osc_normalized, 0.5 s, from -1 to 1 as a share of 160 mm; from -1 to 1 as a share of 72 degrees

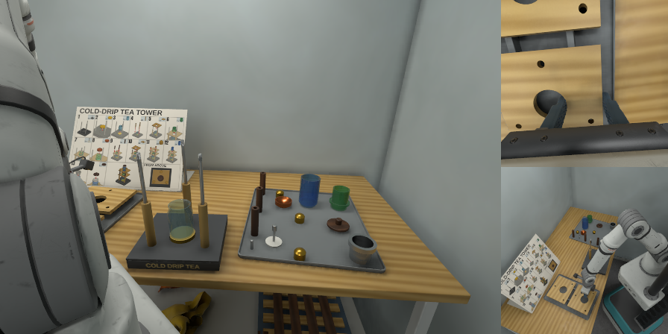R 162 447 32, 0 0 -100, 55 -83 0, 55. Base. Camera 67 -223 414, 69 62 -37, 67 -74 2

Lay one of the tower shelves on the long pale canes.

[0.027, -0.027, 0.453, -0.002, -0.001, 0.004, 0.17, 0.000, 0.000, 0.000]
